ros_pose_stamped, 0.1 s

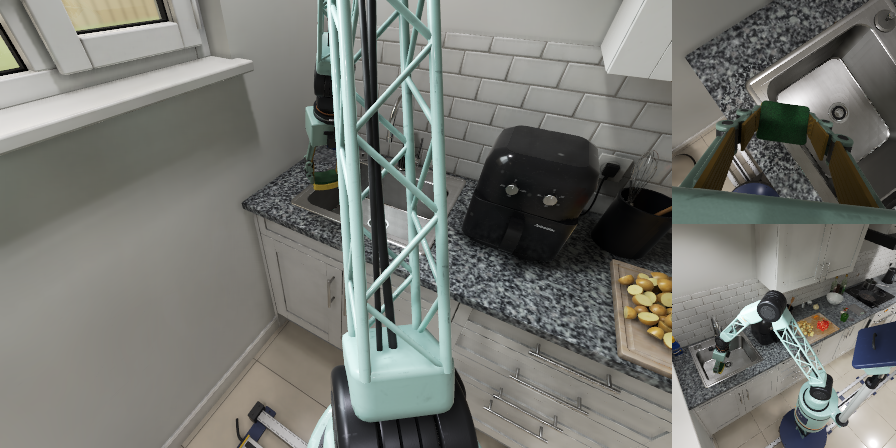R 524 -602 1063, 21 -19 -96, -66 -75 0, 79. Base. Camera 24 138 1605, 40 -65 -65, -85 -53 0
pose: {position: {x: 0.5237, y: -0.6017, z: 1.0628}, orientation: {x: 0.925, y: -0.351, z: 0.136, w: 0.052}}
gripper: {position: 0.0792}
base: {forward: 0.0000, left: 0.0000, turn_left: 0.000}

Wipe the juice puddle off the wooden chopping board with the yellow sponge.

pose: {position: {x: 0.4852, y: -0.5679, z: 1.0698}, orientation: {x: 0.902, y: -0.412, z: 0.119, w: 0.056}}
gripper: {position: 0.0781}
base: {forward: 0.0001, left: 0.0000, turn_left: 0.000}
